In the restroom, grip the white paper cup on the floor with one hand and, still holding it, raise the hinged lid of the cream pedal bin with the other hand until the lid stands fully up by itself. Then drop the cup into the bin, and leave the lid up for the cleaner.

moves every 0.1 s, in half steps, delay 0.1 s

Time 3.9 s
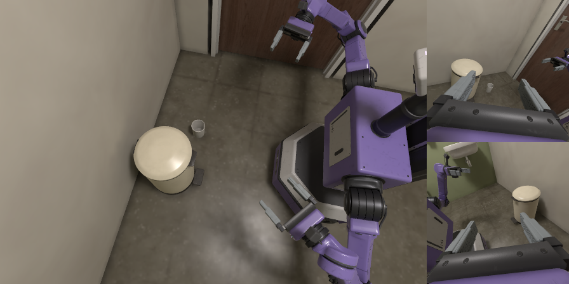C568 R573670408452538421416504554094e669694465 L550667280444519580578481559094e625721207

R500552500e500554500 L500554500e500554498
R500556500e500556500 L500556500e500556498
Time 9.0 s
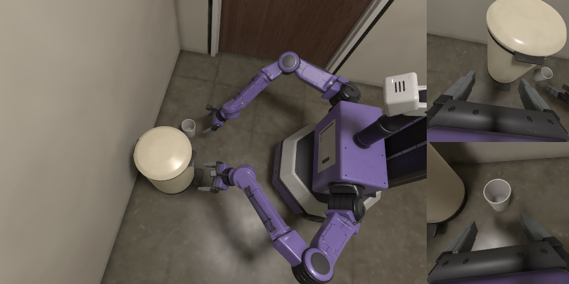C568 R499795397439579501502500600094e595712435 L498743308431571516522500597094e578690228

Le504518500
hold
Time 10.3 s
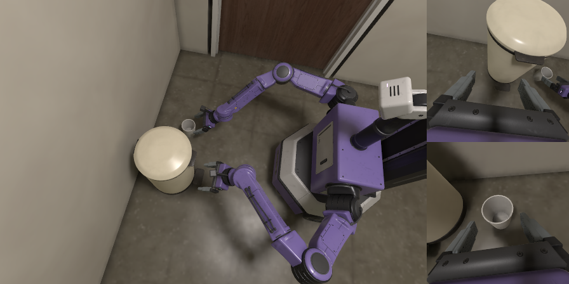C568 R483801399427569502503500600094e591723430 L498743308431571516522500597094e579692228

R442546501
R448544501
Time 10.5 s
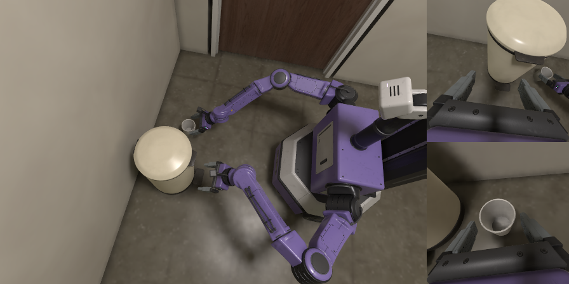C568 R478805400426567502503500600094e589728425 L498743308431571516522500597094e579692228

R454538500
R462532500
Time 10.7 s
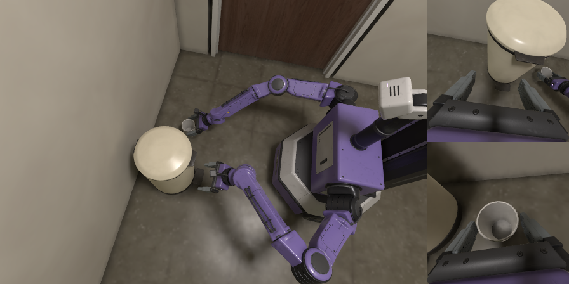C568 R474809400426567502503500600094e587733419 L498743308431571516522500597094e579692228

R474520500
hold
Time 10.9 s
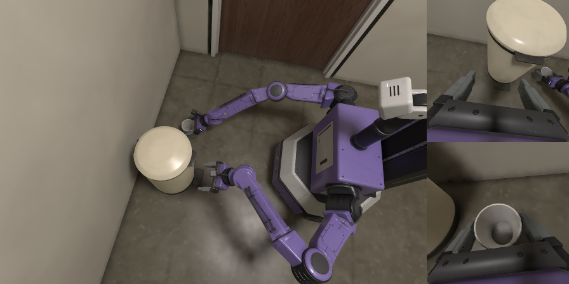C568 R471812400426567502503500600094e586739411 L497743308431571516522500597094e579692228

hold
R498502498500500500497
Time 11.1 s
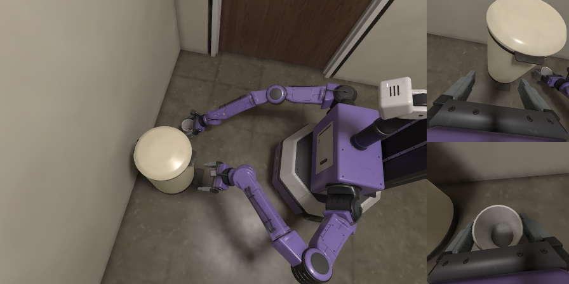C568 R470812400426567502503500600094e586739410 L497743308431571516522500597094e579692228

hold
R500500500500500500497
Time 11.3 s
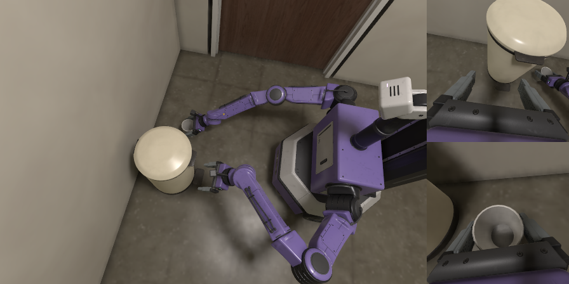C568 R470812400426567502503500600091e586740410 L497743308431571516522500597094e579692228

hold
R500500502500500500497
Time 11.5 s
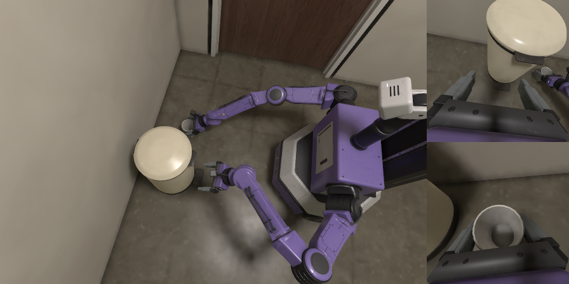C568 R470812400426567502503500600088e586740410 L497743308431571516522500597094e579692228

hold
R500500500500500500497
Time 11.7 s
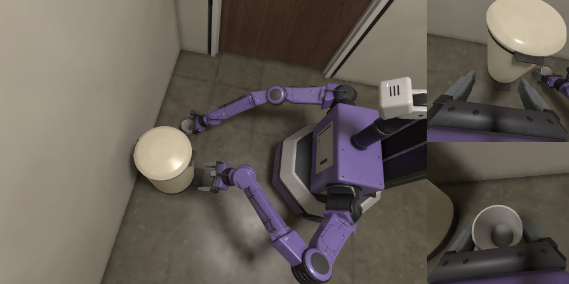C568 R470812400426567502503500600085e586740410 L497743308431571516522500597094e579692228

hold
R500498500500500500497
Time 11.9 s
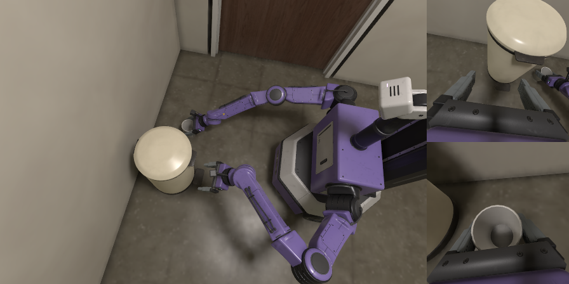C568 R470812400426567502503500600082e586740410 L497743308431571516522500597094e579692228

hold
hold
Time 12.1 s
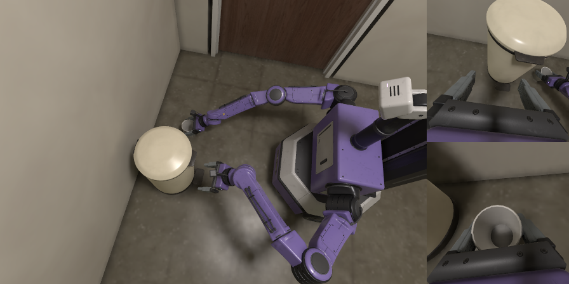C568 R470812400426567502503500600081e586740410 L497743308431571516522500597094e579692228

R500500500500500500497
hold
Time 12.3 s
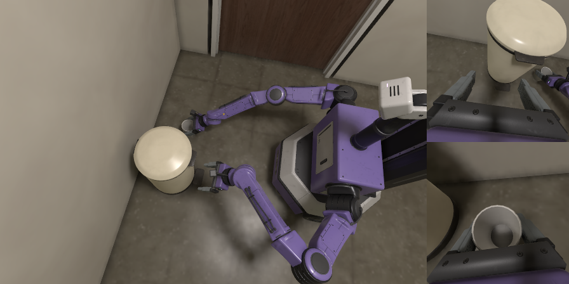C568 R470812400426567502503500600080e586740410 L497743308431571516522500597094e579692228

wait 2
R500496500 L500502500
R500492500500500500497e500492498 Le498494500
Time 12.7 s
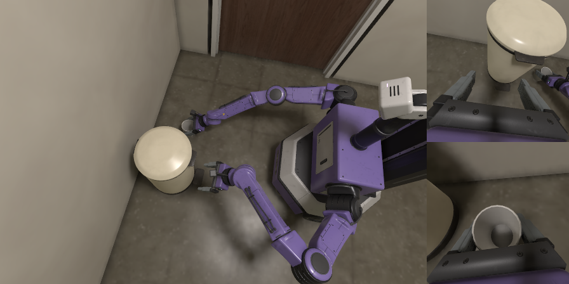C568 R470812400426567502503500600079e586740410 L497743308431571516522500597094e579692228

R500484500e500484498 Le496488500
R500476500e500476498 Le496482500
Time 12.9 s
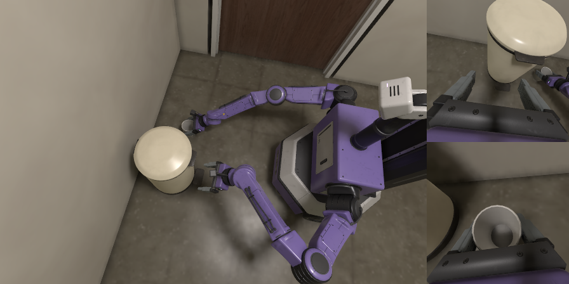C568 R470812400426567502503500600079e586739410 L497743308431571516522500597094e579692228

R500470500e500470498 Le494478501
R500464500e500464500 Le492476503
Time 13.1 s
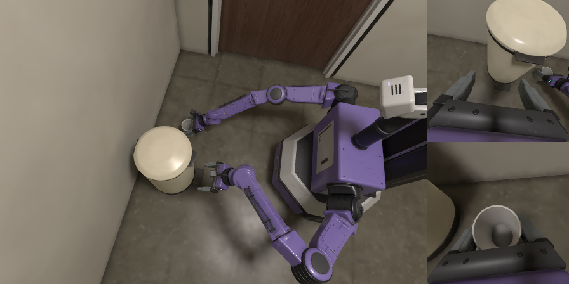C568 R470810400426567502503500600079e586738410 L497743308431571516522500597094e578691228

R500458500e500458500 Le492472503
R500452500e500452500 Le490468503
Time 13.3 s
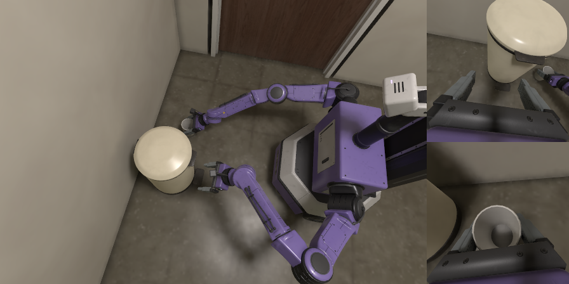C568 R470808400426567502503500600079e586735410 L497743308431571516522500597094e578689228

R500448500e500448500 Le488466503
R500444500e500444500 L500500500e488464503
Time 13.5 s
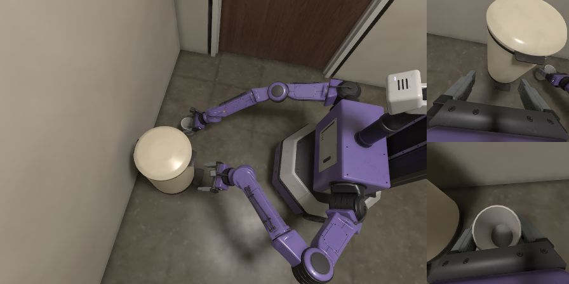C568 R470804400426567502503500600079e586731410 L497743308431571516522500597094e577686229

R500442500e500444502 Le486464505
R500442500e500442502 Le486464505
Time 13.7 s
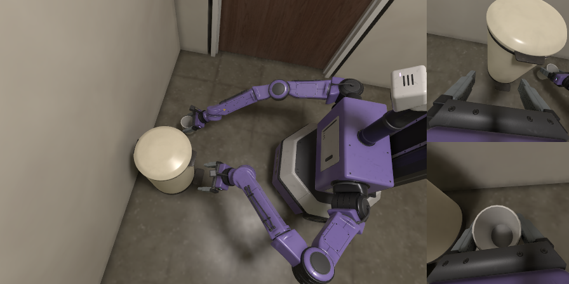C568 R470800400426567502503500600079e586727410 L497743308431571516522500597094e576683229

R500442500e500442502 Le486464505
R500442500e500442502 Le486464505
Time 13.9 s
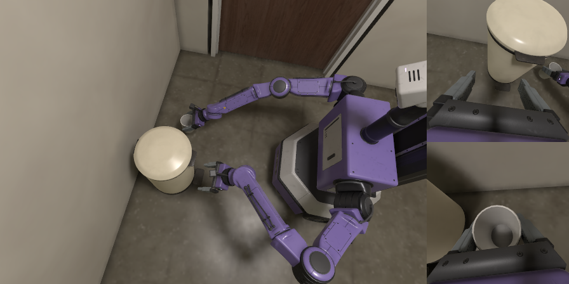C568 R470795400426567502503500600079e586723410 L497743308431571516522500597094e575681229

R500444500e500444500 Le487464507
R500446500e500446500 Le487464507
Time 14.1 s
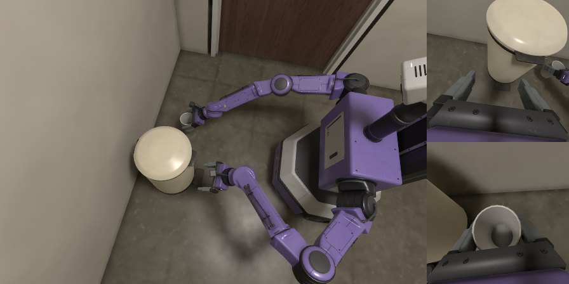C568 R470791400426567502503500600079e586718410 L497743308431571516522500597094e574678230

R500452500e500450498 Le487466507
R500456500e500456496 Le489470507
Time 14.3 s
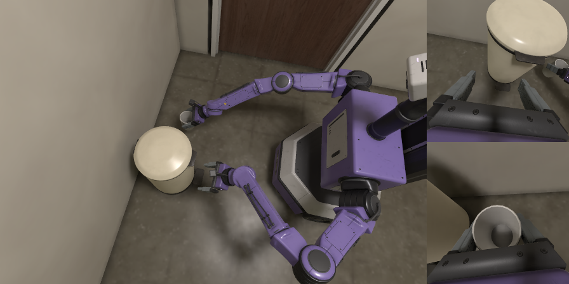C568 R470786400426567502503500600079e586714410 L497743308431571516523500597094e573675230

R500462500e500462498 L500498500e490476505
R500468500e500468498 L502498500e492480505
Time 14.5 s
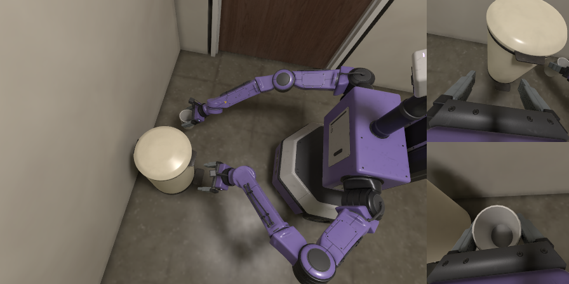C568 R470783400426567502503500600079e586710410 L497743308431571516522500597094e572672231

R500476500e500476500 Le494486503
R500482500e500482500
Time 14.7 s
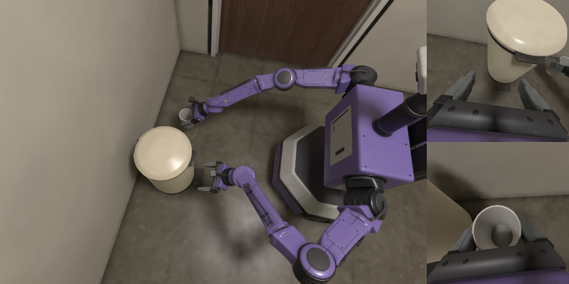C568 R470779400426567502503500600079e586706409 L498743308431571516522500597094e571670232

Re500490500 L500498500
hold
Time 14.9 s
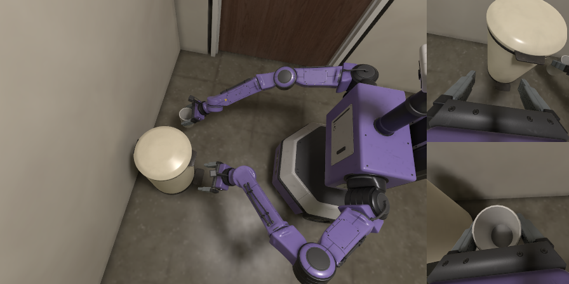C568 R470778400426567502503500600079e586705409 L498743308431571516523500597094e571669232

hold
hold
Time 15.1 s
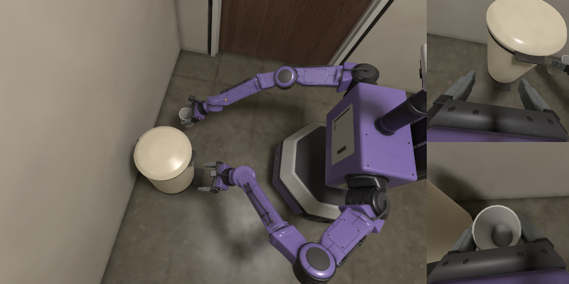C568 R470778400426567502503500600079e586705409 L498743308431571516523500597094e571669232

R500474500500500502500 L488514503
R500448500 L476530506
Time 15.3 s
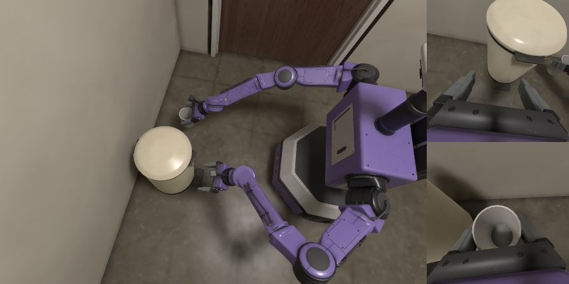C568 R470778400426567502503500600079e586705409 L498743308431571516523500597094e571669232

R500414500500498504500 L459542510
R502392496501496506500 L447540513
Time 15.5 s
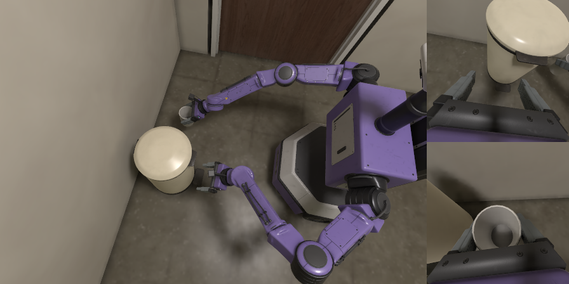C568 R470772400425566502503500600079e586700413 L494747309431571516522500597094e569671234

R503376494501496506500 L441524514
R507370489501496506500 L443504513
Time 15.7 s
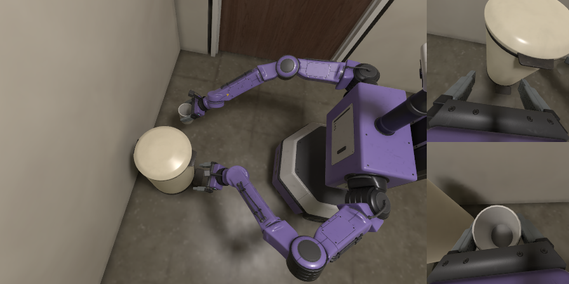C568 R470762399424565502502500600079e586693418 L490750310432571516522500597094e567672237

R509368485499496506500 L457480512500502502500
R510368483499496506500 L473462509
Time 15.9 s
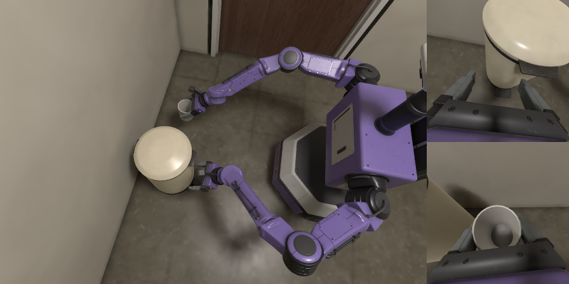C568 R470755399423564501501500600078e587689420 L487750311432571516522500597094e566673239

R514368479499496506500 L486448503
R515368472501496506500 L494440501
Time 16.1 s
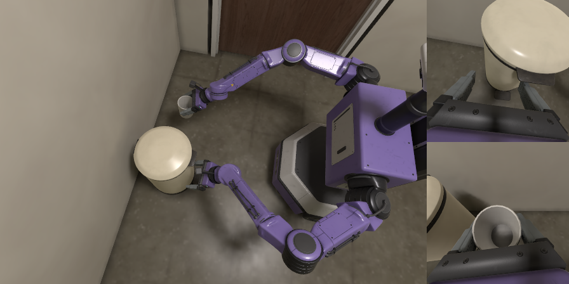C568 R471744397422562500500500600079e588683424 L484746311431571516523500597094e565672240

R521372464501496506500 L496430500
R522380462501496506500 L492418503500498502500
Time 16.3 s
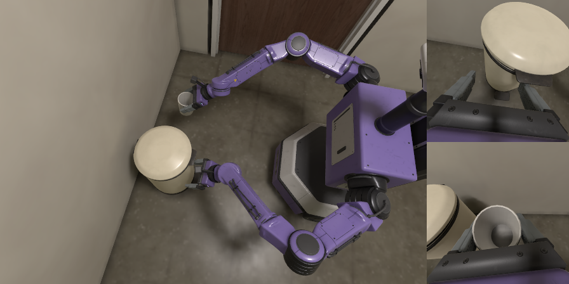C568 R473734395421561499499500600079e590677426 L484742311431571517524500597094e566670239

R524400460 L482396504501496508500
R521422466500498504500 L473378507503494516500
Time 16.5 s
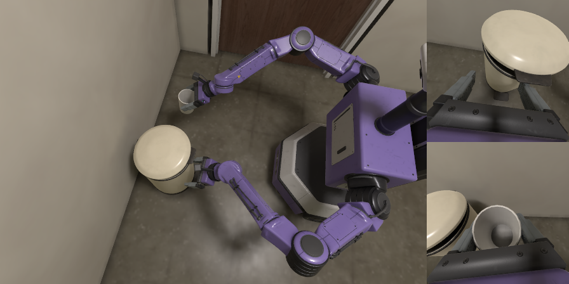C568 R475723391419559499498500600079e592669428 L483734311430570516523500597094e568666239

R514452477 L457362510504492524500
R507474487 L443356511507490531500
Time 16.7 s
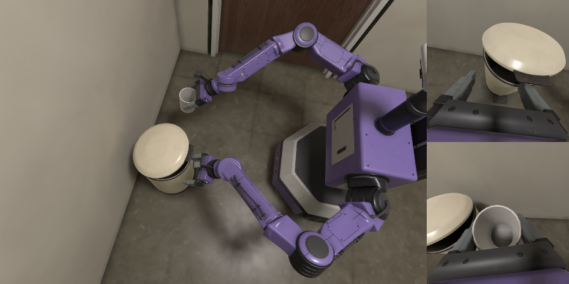C568 R476719389419559498498500600079e593667428 L481726312428567516522500598094e568664239

L427356513507490535500
L413364512508488539500
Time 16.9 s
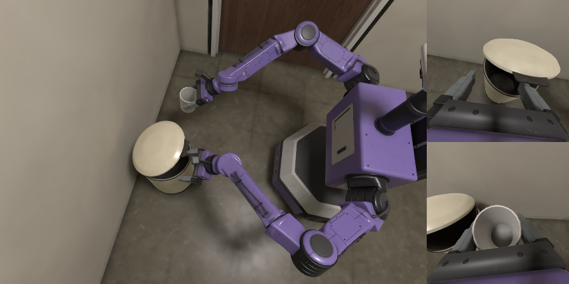C568 R477717388419558498498500600079e593665428 L475712313420559515519500598094e569660240

L399372512506488542500
L387384511506488546500
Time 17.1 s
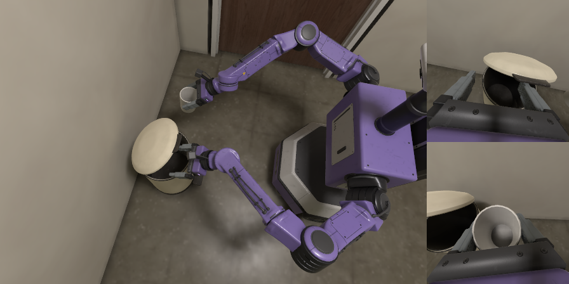C568 R477716388419558498498500600079e593665428 L470704314416552514516500599094e568659242

L374398508506488546500
L366410507507488548500
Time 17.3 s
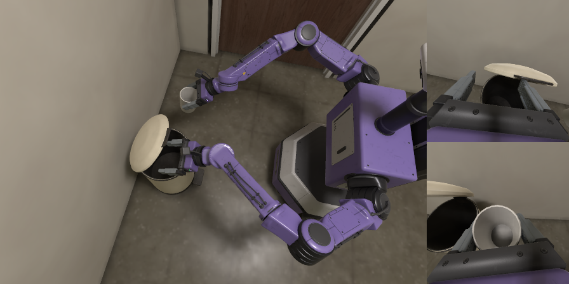C568 R477716388419558498498500600079e593665428 L461695315410541511513501599094e567659246

L358428503505486550500
L358444501505488548500
